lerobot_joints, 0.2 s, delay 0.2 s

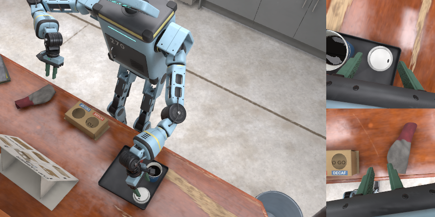R joints 76 69 -71 137 59 -79 -123, 391 -272 206, 38 7 -92, 18 -98 0, 30. L joints 71 35 -51 53 37 -95 -74, 576 473 100, -4 36 -93, 99 12 0, 80. Torso joints 492. Base. Camera 1171 820 1676, -53 -27 -80, -56 83 9
{"right_j1.pos": 75.6, "right_j2.pos": 69.3, "right_j3.pos": -70.9, "right_j4.pos": 136.5, "right_j5.pos": 59.2, "right_j6.pos": -79.0, "right_j7.pos": -123.3, "right_grip.pos": 27, "left_j1.pos": 71.3, "left_j2.pos": 35.1, "left_j3.pos": -50.7, "left_j4.pos": 53.4, "left_j5.pos": 37.5, "left_j6.pos": -94.6, "left_j7.pos": -74.0, "left_grip.pos": 72, "t1.pos": 491.9, "forward.pos": 0.0, "left.pos": 0.0, "turn_left.pos": 0.0}

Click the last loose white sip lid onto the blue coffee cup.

{"right_j1.pos": 75.6, "right_j2.pos": 69.3, "right_j3.pos": -70.9, "right_j4.pos": 136.5, "right_j5.pos": 59.2, "right_j6.pos": -79.0, "right_j7.pos": -123.3, "right_grip.pos": 27, "left_j1.pos": 70.7, "left_j2.pos": 30.4, "left_j3.pos": -51.4, "left_j4.pos": 42.5, "left_j5.pos": 35.4, "left_j6.pos": -87.5, "left_j7.pos": -74.1, "left_grip.pos": 72, "t1.pos": 491.9, "forward.pos": 0.0, "left.pos": 0.0, "turn_left.pos": 0.0}
